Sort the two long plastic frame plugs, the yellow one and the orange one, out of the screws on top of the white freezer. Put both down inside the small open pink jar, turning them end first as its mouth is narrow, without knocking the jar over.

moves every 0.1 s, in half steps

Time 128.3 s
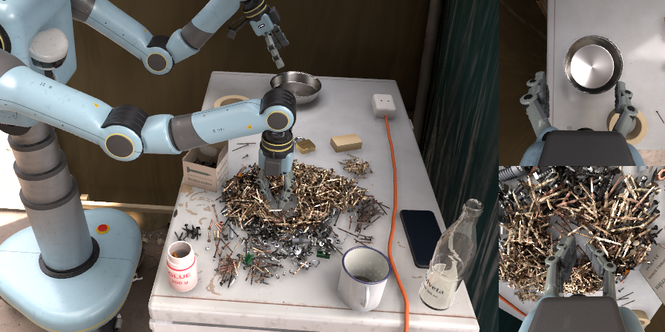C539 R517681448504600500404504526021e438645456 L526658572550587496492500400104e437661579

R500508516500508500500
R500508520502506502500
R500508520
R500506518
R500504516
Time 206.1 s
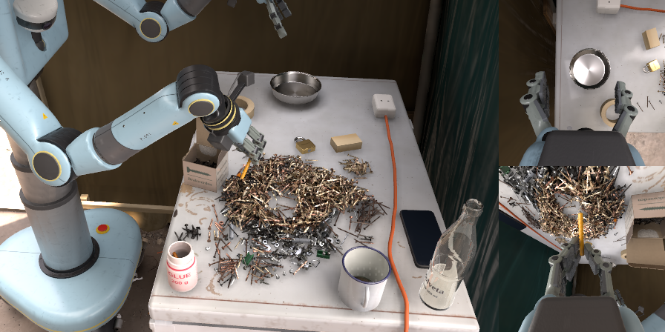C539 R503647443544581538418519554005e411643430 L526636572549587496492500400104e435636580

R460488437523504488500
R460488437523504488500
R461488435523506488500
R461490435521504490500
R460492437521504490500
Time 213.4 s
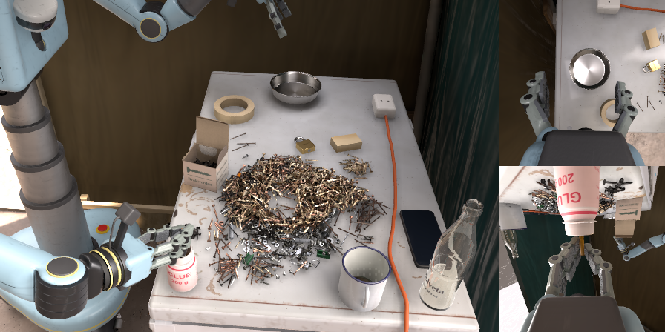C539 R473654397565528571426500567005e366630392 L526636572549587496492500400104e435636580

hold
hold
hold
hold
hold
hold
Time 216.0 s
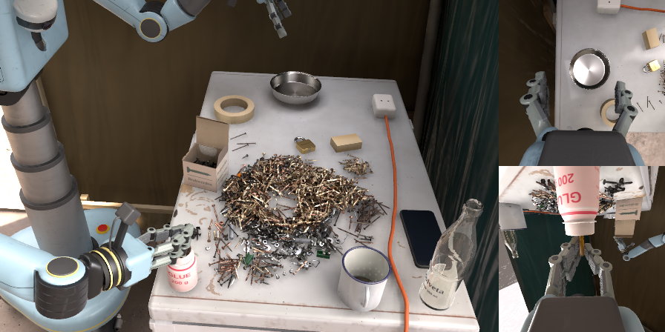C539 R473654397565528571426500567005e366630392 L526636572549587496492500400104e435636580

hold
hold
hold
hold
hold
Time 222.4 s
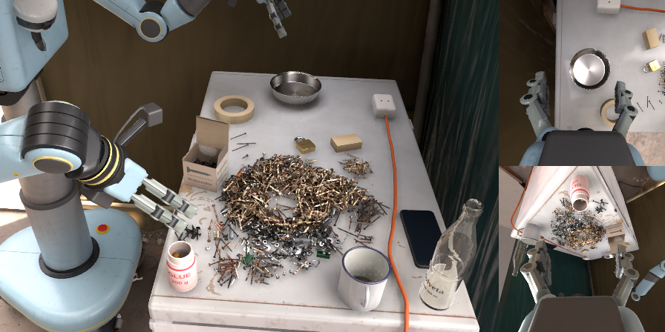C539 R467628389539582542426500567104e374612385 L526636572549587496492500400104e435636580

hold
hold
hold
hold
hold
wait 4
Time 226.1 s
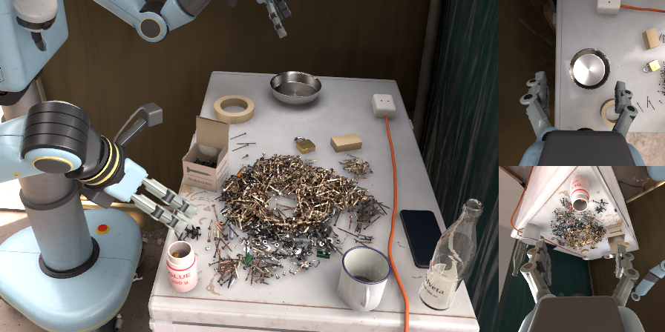C539 R467628389539582542426500567104e374612385 L526636572549587496492500400104e435636580

done
